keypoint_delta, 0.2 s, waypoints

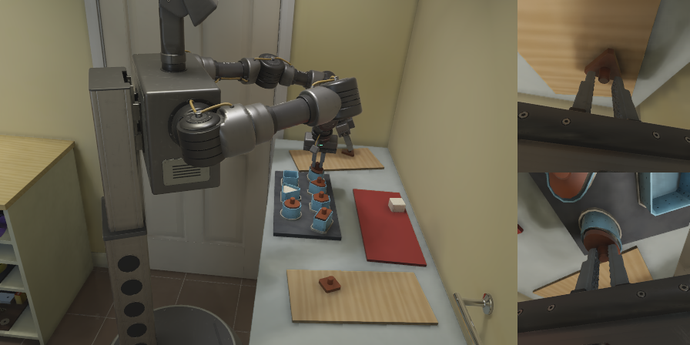R 244 706 1371, 4 96 27, -99 0 14, 14. L 409 744 1612, 44 90 -5, 11 0 99, 24. Base. Camera 1647, 2 48 88, 100 -5 0

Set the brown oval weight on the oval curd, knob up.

R500506499495500501504500499 L500508500501501500501501500
